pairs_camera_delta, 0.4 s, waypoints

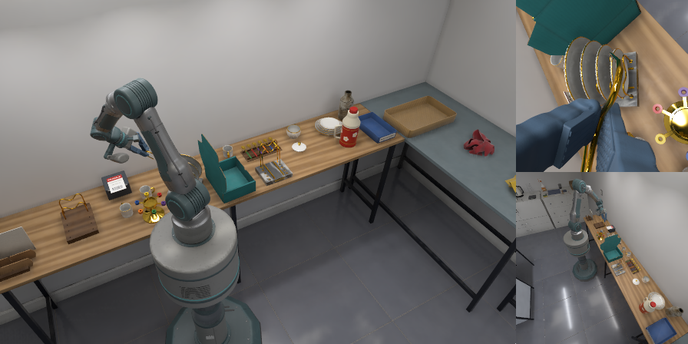R -505 -86 1772, 47 34 81, -32 93 -21, 4. Base. Camera 2283, -1 -73 -68

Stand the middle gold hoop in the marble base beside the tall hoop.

position x=+123 y=-79 z=-6 rotation rx=+13.6 ry=+18.6 rz=+9.2 grip=-4 | base forward=+0 left=+0 turn_left=+0.0
